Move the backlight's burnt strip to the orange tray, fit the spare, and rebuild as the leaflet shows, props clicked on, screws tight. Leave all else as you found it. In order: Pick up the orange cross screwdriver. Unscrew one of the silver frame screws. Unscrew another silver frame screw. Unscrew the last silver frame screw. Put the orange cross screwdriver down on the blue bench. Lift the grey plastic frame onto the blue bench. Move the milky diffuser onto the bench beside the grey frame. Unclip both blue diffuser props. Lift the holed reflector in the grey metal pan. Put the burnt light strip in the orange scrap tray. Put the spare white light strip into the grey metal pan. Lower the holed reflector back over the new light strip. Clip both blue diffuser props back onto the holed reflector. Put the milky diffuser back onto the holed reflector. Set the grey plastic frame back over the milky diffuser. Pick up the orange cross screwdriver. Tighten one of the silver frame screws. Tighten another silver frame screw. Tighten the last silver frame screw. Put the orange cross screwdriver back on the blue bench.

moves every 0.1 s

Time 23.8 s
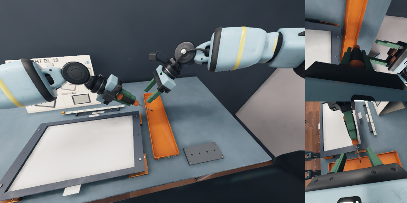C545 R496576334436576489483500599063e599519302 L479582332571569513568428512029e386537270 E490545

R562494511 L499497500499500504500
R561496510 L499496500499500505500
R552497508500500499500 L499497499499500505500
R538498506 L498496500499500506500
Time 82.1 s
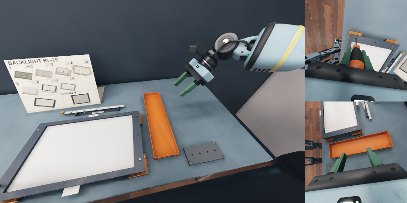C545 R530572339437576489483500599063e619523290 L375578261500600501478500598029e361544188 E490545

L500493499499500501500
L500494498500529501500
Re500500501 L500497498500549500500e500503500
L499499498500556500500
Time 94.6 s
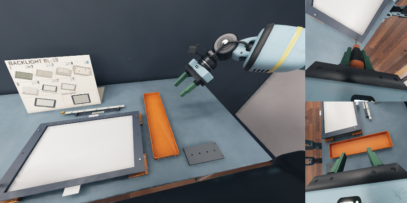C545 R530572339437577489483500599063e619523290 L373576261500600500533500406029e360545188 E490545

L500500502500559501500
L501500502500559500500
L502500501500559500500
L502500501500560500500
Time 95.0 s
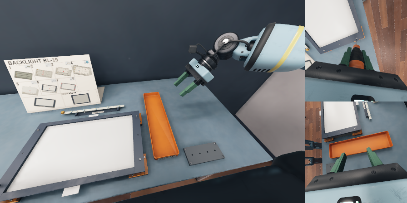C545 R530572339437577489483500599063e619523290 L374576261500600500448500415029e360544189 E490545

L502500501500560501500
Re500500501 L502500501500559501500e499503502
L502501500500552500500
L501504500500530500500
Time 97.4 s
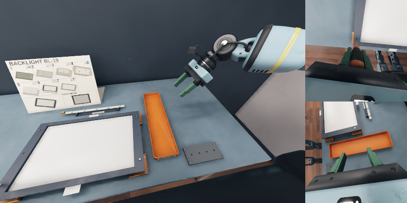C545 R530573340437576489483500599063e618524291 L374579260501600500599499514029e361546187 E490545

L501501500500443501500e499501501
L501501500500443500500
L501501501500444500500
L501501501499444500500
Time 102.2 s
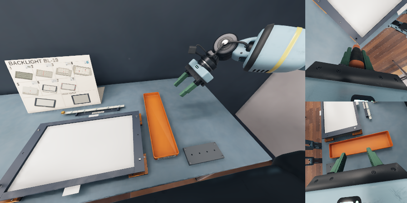C545 R530573340437576489483500599063e618524291 L373578260501600500574499433029e360545188 E490545

L501502499500441501500e499501499
L501502499500440501500
L501502500500442500500
L500502500500443500500
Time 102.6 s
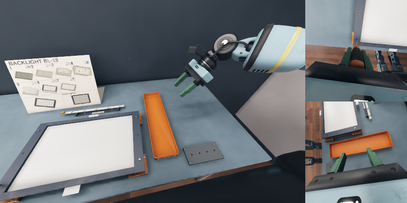C545 R530573340437576489483500599063e618523291 L374578260501600500599499513029e360545187 E490545

L501502500500443500500
Re500500501 L501502501500444501500e500502501
L501502501500443501500
L500502501500441500500
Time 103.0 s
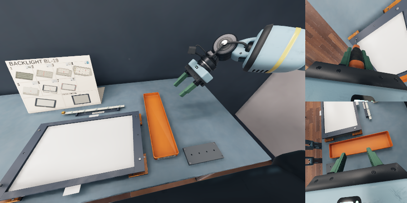C545 R530573340437576489483500599063e618524291 L375579260500600500556500583029e360546188 E490545

L500502501500441500500
L500502502499441500500
L500502502499441500500e498500504
L499502502500441500500
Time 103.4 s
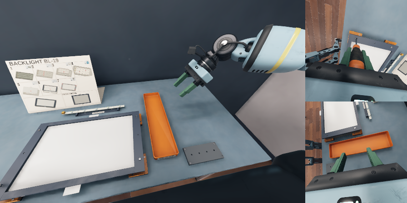C545 R530573340437576489483500599063e618524291 L375578261500600500482500598029e360545189 E490545

L499502501500441500500
L498502501500443500500
L499502501500461500500
L499502501500484500500
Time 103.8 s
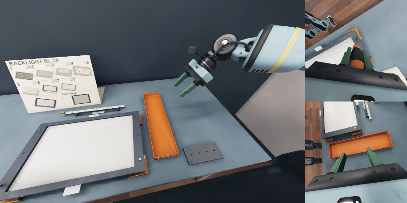C545 R530573340437576489483500599063e618524291 L375578262500600500413500550029e360544189 E490545

L499502500500496500500
hold
L500501500
L500498500
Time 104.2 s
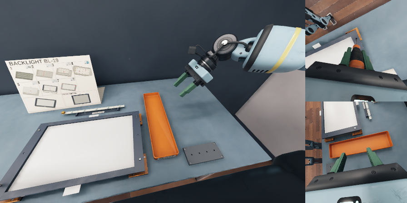C545 R530573340437577489483500599063e619524291 L375578262500600500412500547029e360544189 E490545

L500494500500502500500
L500490500500518500500
L502489500500538500500e498501506
L507491505500549500500
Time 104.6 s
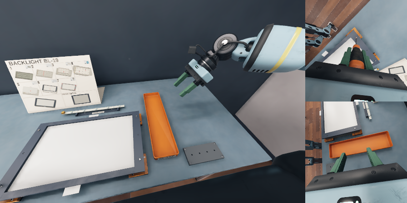C545 R530573340437577489483500599063e619523291 L376574262500600500435500576029e360544190 E490545

L513495510500551501500
L519498513500551501500
L524499514499552500500
L527500515499552500500
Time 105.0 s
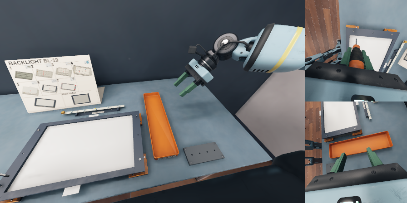C545 R530572340437577489483500599063e619524291 L385573268500600499508501600029e359543198 E490545

L528500515500551500500e498494525
L529500514500551500500e499492524
Re499497499 L529500513500551500500e500491524
L529501513500551500500e501494527
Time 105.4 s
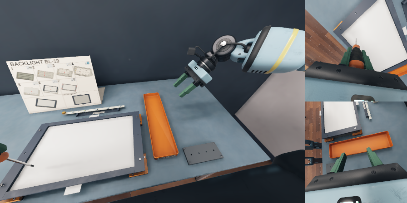C545 R530574340437577489483500599063e618524291 L396575274500600500568500573029e358541210 E490545

L529500512500551500500e501495527
L530500511500551500500e503494529
L530500511500552500500e504493528
L529500510500551500500e506494529
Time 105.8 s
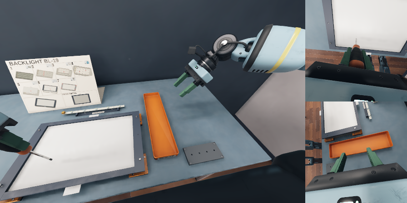C545 R530573340437577489483500599063e618524291 L410574279500600500600500494029e360538222 E490545

L529499510500551500500e507495529
L530500509500551500500e508495529
L530500508500551500500
L530500506500551500500
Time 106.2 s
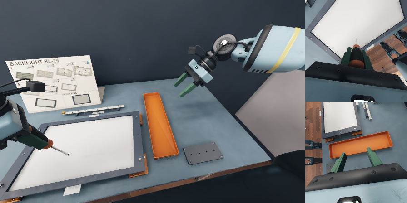C545 R530573340437577489483500599063e618524291 L423574283500600500567500426029e363536235 E490545

L530501506500552500500
L530500505500552500500e514496529
L530500504500551500500
L531499503500551500500
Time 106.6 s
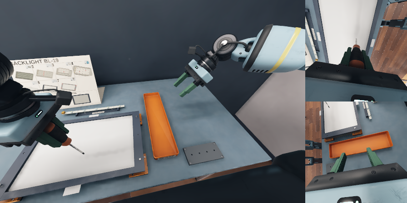C545 R530573340437577489483500599063e618524291 L437574284500600500496500400029e369534248 E490545

L531500503500551500500
L531500502500552500500e519500528
L531501501500551500500e521499527
L531500500500551500500e522502527
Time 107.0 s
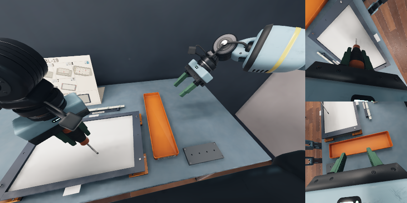C545 R530573340437577489483500599063e618524291 L449574285500600500434500425029e377535260 E490545

L531500499500551500500e523503526
L531500498500551500500e525498524
L532500498500551500500e525490521
L531500497500551500500e526493520
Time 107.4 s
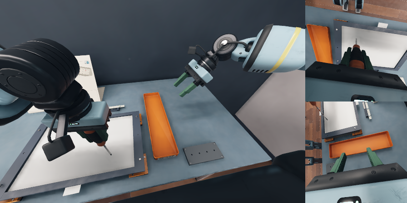C545 R530573340437577489483500599063e619524291 L464574284500600500400500502029e388534271 E490545

L531500496500552500500e528500521
L529500496500552500500e526502519
L526500495500551500500e523494514
L523499494500551500500e521493511
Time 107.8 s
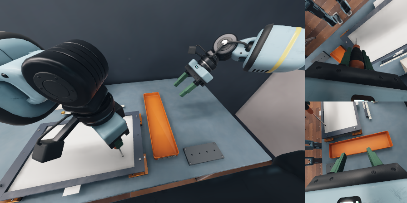C545 R530573340437577489483500599063e619523291 L476574282499600500431500572029e400532279 E490545

L519500493500551500500e518500510
L515500492500539500500
L511500492500524500500
L506500494500512500500
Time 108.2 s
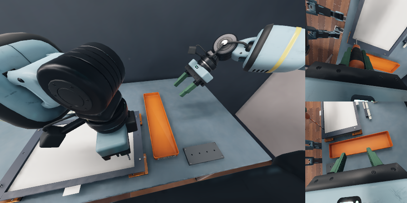C545 R530573340437577489483500599063e619523291 L482574279500600500472500596029e407533282 E490545

hold
hold
L500500500499500500500
hold
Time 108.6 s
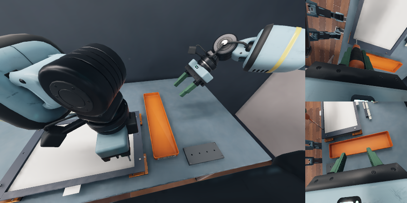C545 R530573340437577489483500599063e619523291 L483574278500600500476500597029e407533283 E490545

L500500500500500500500
hold
L500499500
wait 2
L508502503
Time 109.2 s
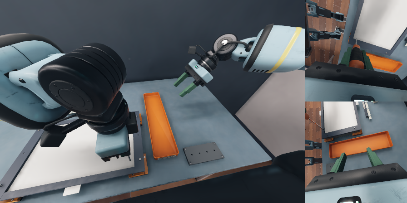C545 R530573340437577489483500599063e619524291 L483574279500600500476500597029e407533283 E490545

L517504505
L520506506
L518507506
L510507503
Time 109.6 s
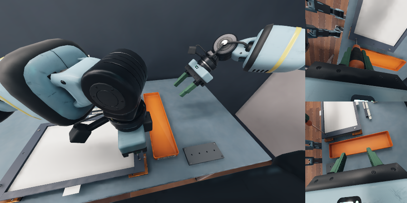C545 R530573340437577489483500599063e618523291 L491577281499600500476500597029e414534286 E490545

L502507500
L499507499
L499506500
hold
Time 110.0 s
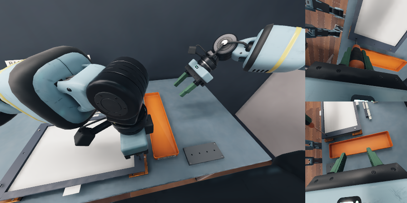C545 R530573340437577489483500599063e619523291 L491579281500600500476500597029e415536286 E490545

hold
hold
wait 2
L500502501500475500500e499494499
L500502502500450500500
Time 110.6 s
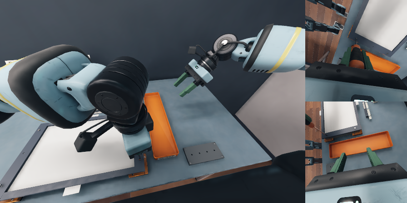C545 R530573340437577489483500599063e619523291 L491579281500600500453500588029e415535286 E490545

L499503501500441499500
L498503500500440499500e497491497
L498503500500440499500
L497503500499440500500e495488496
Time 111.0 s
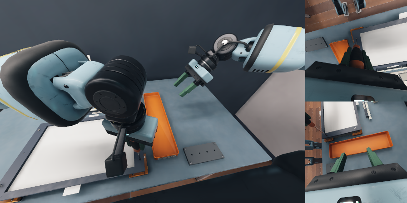C545 R530573340437577489483500599063e619524291 L490579282500600501402500518029e413530285 E490545

L496503500499440500500
L496503499499440500500
L497503499500441500500
L498503500500441500500e499486496
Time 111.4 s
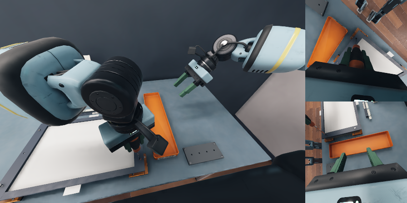C545 R530573340437577489483500599063e618524291 L489579282501600500424501435029e411526283 E490545

L499503500499440501500
L500503499500439501500
L500503497501441500500
L500503497501442500500e501484495
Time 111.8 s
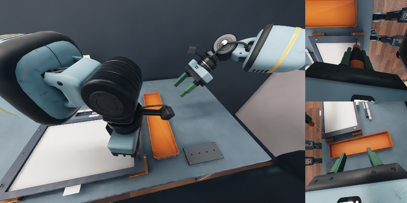C545 R530573340437577489483500599063e618524291 L489579281500600500502500400029e412520282 E490545

L500503497500442500500
L500503497500441500500
L500503497500440500500e503483494
L501503498499440500500
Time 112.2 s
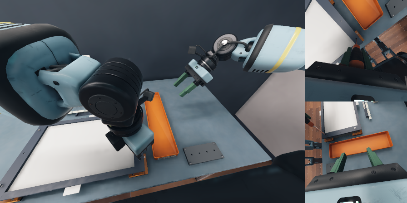C545 R530573340437576489483500599063e618524291 L489579280500600501571500430029e412513279 E490545

L502503498499440500500
L502503498500440500500e507483494
L502503499500440500500
L502502499499443500500e507483493
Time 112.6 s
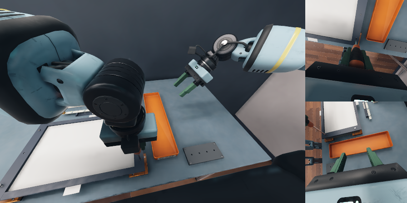C545 R530573340437577489483500599063e618524291 L490579280500600501597500523029e415505276 E490545

L501499499499463500500
L500494499499488500500
L499493499499519500500
L498495499499545500500e493512505
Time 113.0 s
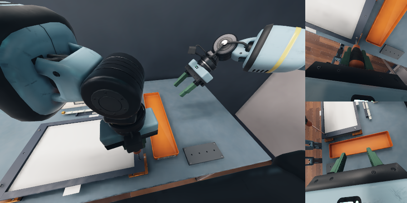C545 R530573340437577489483500599063e618524291 L490577280500600500598500522029e415503275 E490545

L497499500500557500500e493517507
L498500501500559500500
L498501502500559500500e494520508
L498500502500559501500
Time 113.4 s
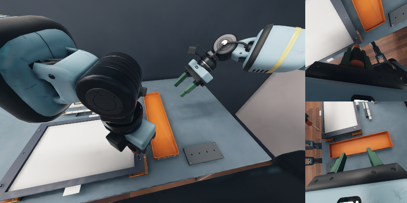C545 R530573340437577489483500599063e619524291 L489577280500600500585499448029e412511278 E490545

L498500501500560501500e498515506
L499500502500560500500
L500501503500559500500
L500501503500559500500e499515505
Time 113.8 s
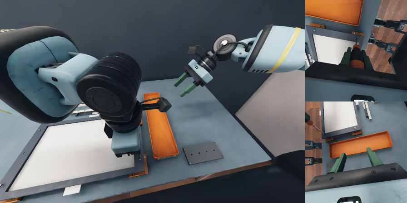C545 R530573340437577489483500599063e619524291 L488578281500600500512500401029e411519281 E490545

L500500502500559501500
L501500501500559501500e502514505
L502500502500560500500
L502501502500560500500e503512504
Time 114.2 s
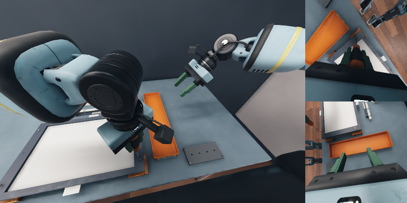C545 R530573340437577489483500599063e619523291 L489577282500600500422500437029e412525283 E490545

L502501501500559500500
L502500500500559500500
L502501500500560501500e503512504
L502500500500559500500
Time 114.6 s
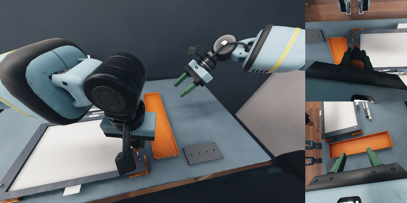C545 R530573340437577489483500599063e618524291 L490578282500600500402500521029e413531285 E490545

L502500499500559500500e504511503
L502501499500559500500
L502501498500559500500e502508502
L501501498500557501500
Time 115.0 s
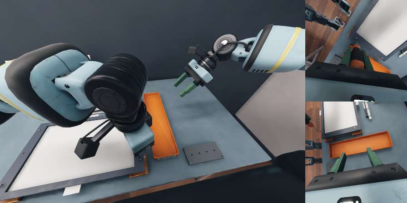C545 R530573340437577489483500599063e618524291 L491578281500600500455500589029e414535286 E490545

L500503499500537501500
L500506500500514500500
L500504500
hold
hold
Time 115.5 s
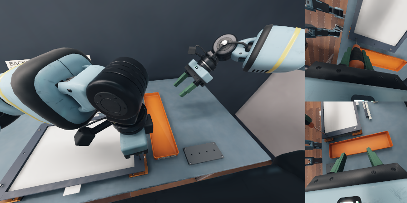C545 R530573340437577489483500599063e619524291 L491579281500600501476499597029e415538287 E490545

L499502501499475500500
L499502502499450500500
L498502502500440500500e497490498
L498502501500439500500
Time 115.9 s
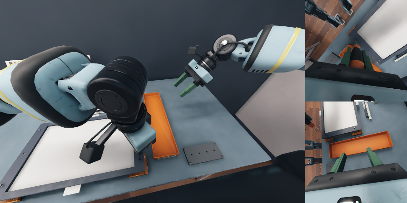C545 R530573340437577489483500599063e618524291 L490579282500600500435500576029e414535286 E490545

L498502501500439500500
L498502500500440500500e497489497
L497502500500440500500
L497502500500439500500
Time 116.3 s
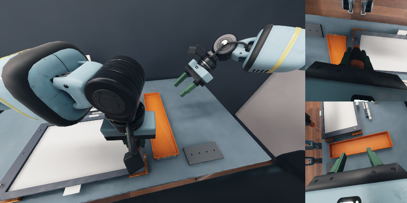C545 R530573340437576489483500599063e618524291 L489579282500600500401500486029e413531285 E490545

L498502499500439500500e498489497
L498502498500440500500
L498502498500440500500e497487496
L499502498500439500500
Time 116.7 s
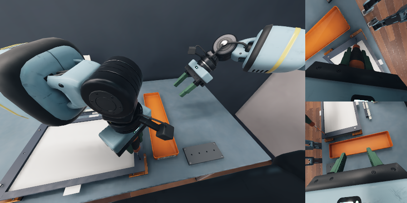C545 R530573340437577489483500599063e618524291 L489579282500600500449501414029e411526283 E490545

L499502498500439500500e500485496
L500502498500440500500
L500503498500440500500
L500503498500440500500e502484495
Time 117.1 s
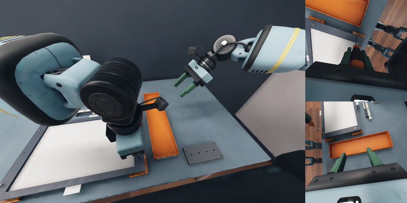C545 R530573340437577489483500599063e618524291 L489580281500600500536500407029e411520282 E490545

L501503498500440500500
L501503498500439500500
L502503498500439500500e506483495
L502503499499440500500
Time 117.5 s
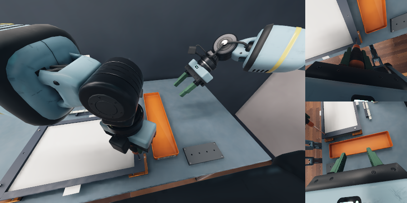C545 R530573340437577489483500599063e619524291 L489579280500600501595500470029e413512279 E490545

L502503500499440500500
L502502500500443500500e506484494
L501498499500464500500
L500494499500491500500
